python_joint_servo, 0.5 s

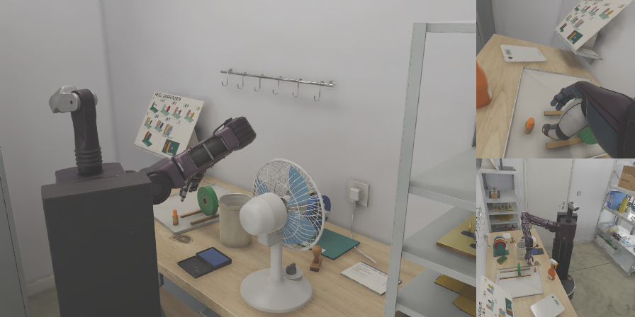R joints -8 114 -21 120 -117 19 -101, 430 -351 118, 8 33 -94, 95 -31 -2, 34, tips 13 16 104, 20 62 105, 5 63 105, -8 34 55, -18 33 50. Torso joints 712. Base. Camera -1123 76 783, 88 -37 -31, -39 -92 -1
arm.servo_j([-0.133, 1.982, -0.358, 2.087, -2.040, 0.337, -1.764])
arm.gripper.move(0.034)
arm.move_thumb(0.013, 0.016, 0.104)
arm.move_index(0.020, 0.062, 0.105)
arm.move_middle(0.005, 0.063, 0.105)
arm.move_ring(-0.008, 0.034, 0.055)
arm.move_little(-0.018, 0.033, 0.050)
torso.move(0.712)
base.move(0.000, 0.000, 0.000)

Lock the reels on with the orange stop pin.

arm.servo_j([-0.326, 1.963, -0.244, 2.052, -2.045, 0.215, -1.921])
arm.move_ring(-0.009, 0.034, 0.056)
